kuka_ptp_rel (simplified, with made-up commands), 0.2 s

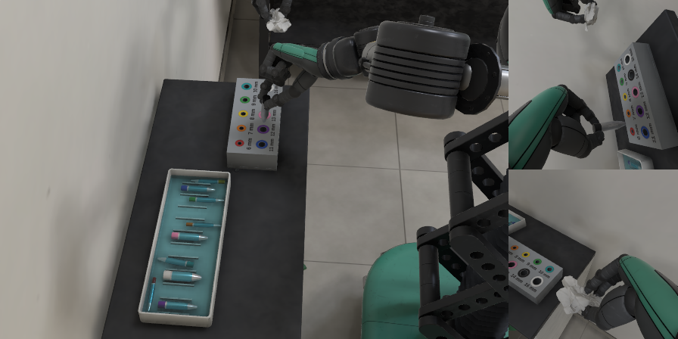R joints 88 75 -98 107 -89 35 -156, 500 -238 119, -7 37 -93, 98 22 1, 9, tips 13 29 125, 24 54 126, 6 50 127, -10 43 56, -22 42 51. L joints 117 23 -130 123 24 -60 61, 480 16 138, 61 33 -72, -53 85 -6, 1, tips 16 -35 124, 16 -58 125, 6 -45 63, -10 -43 56, -22 -42 51. Torso joints 309. Base. Camera 385 897 960, 9 -65 -75, -99 -13 0

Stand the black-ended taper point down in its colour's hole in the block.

R: PTP_REL {A1 0.09, A2 0.01, A3 0.04, A4 0.08, A5 -0.08, A6 0.11, A7 0.13}
R: GRIP(0.0)
L: PTP_REL {A1 -0.16, A2 -1.49, A3 -0.25, A4 -1.93, A5 -5.47, A6 9.54, A7 -2.47}
L: GRIP(0.0)
